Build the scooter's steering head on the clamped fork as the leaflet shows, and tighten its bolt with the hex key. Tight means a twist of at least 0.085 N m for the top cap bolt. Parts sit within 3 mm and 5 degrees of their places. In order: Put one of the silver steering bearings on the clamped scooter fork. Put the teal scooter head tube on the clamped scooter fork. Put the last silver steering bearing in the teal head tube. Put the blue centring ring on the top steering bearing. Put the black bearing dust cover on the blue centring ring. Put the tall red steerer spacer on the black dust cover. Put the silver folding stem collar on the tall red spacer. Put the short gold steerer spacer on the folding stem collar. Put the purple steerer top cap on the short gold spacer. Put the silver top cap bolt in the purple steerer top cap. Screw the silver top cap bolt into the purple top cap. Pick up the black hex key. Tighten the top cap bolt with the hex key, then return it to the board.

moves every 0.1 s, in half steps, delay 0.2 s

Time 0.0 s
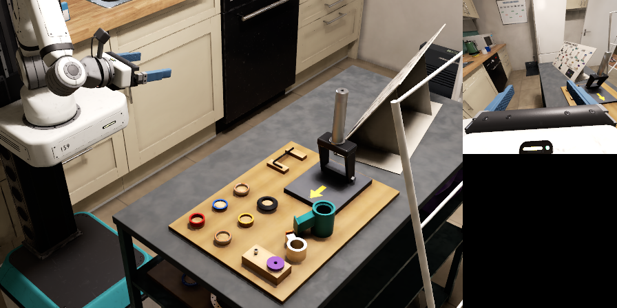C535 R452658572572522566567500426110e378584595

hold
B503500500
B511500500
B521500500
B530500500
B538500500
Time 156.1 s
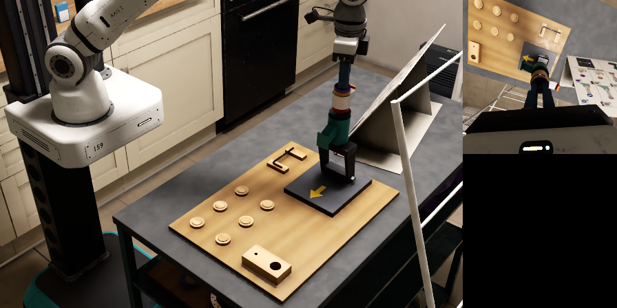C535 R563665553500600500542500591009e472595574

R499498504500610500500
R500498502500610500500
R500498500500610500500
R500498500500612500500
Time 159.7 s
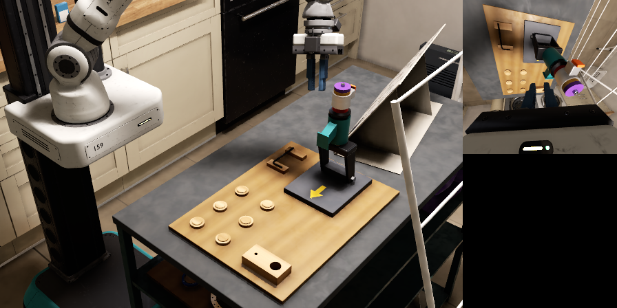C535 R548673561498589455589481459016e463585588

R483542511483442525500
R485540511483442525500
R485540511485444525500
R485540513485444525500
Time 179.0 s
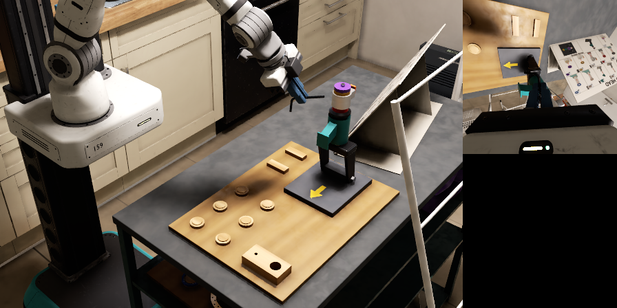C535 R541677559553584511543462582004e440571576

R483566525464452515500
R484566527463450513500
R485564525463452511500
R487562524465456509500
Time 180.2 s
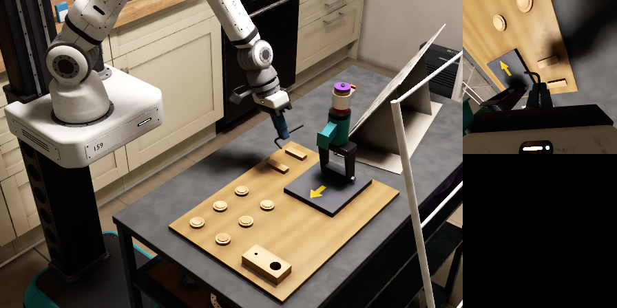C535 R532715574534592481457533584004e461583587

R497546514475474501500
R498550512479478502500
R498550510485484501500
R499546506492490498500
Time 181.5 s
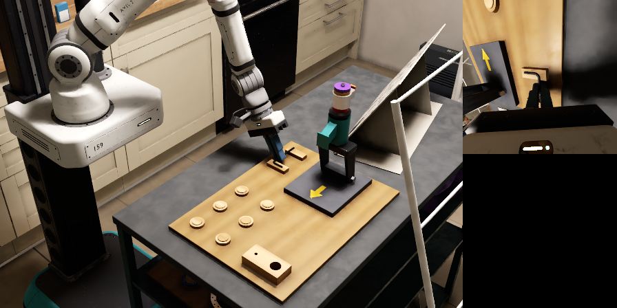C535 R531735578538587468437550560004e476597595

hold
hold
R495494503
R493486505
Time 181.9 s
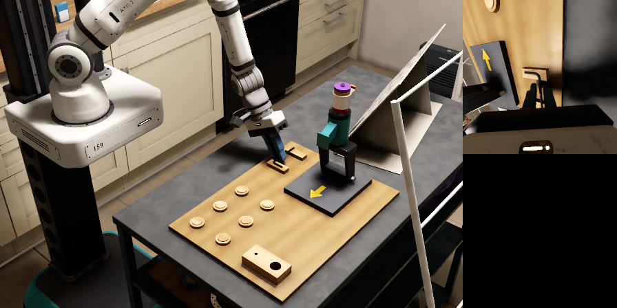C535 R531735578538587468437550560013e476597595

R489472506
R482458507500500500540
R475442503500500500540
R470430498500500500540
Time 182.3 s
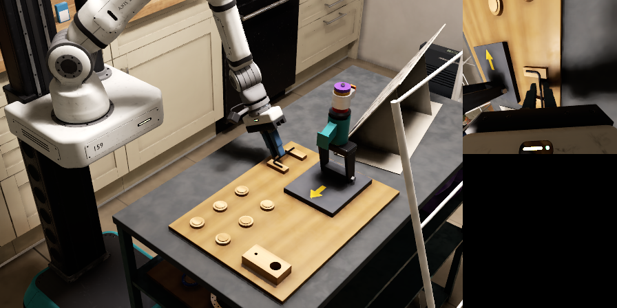C535 R529731579538587468437550560013e473595595

R467424491500500500540
R468422489500500500535
R470428488
R474438488
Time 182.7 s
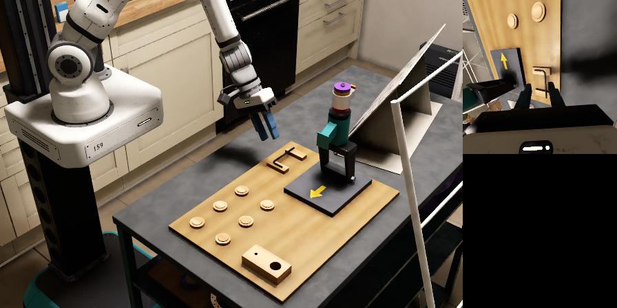C535 R522716578539587468437550560039e461583595

R481456492
R489472496
R495486497
hold
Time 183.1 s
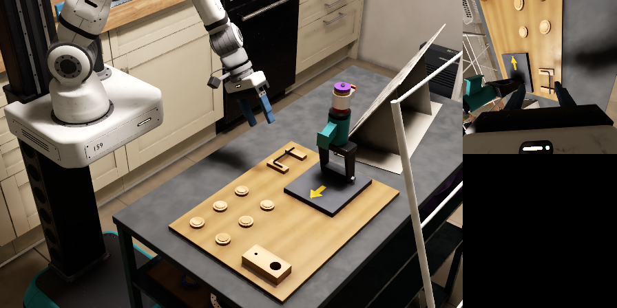C535 R518704576539587468437550560060e448574593

R500500500
hold
hold
hold
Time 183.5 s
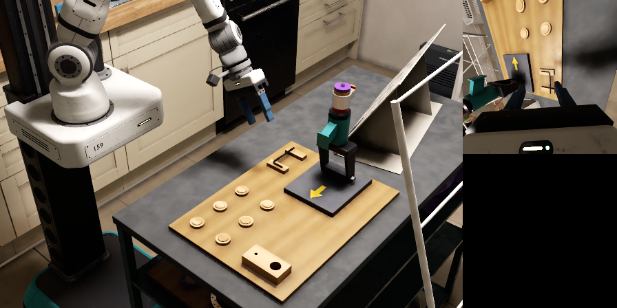C535 R517703576539587468437550560060e446573592

hold
hold
hold
hold
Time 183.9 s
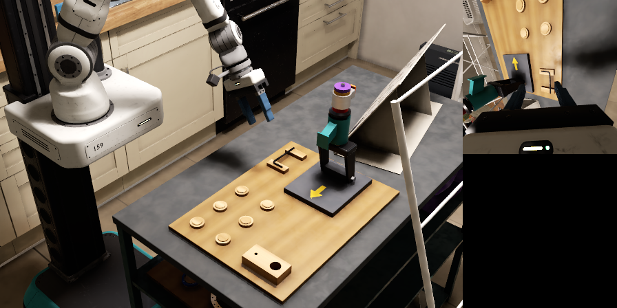C535 R517703576539587468437550560060e446573592

hold
hold
hold
hold
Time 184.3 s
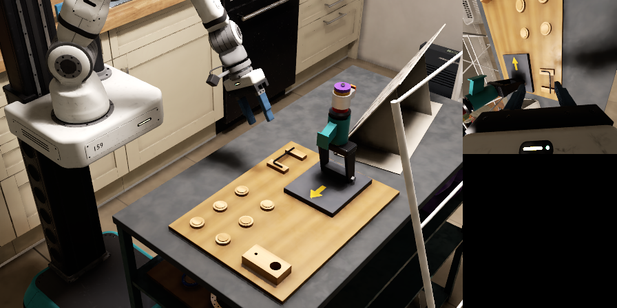C535 R517703576539587468437550560060e446573593

done
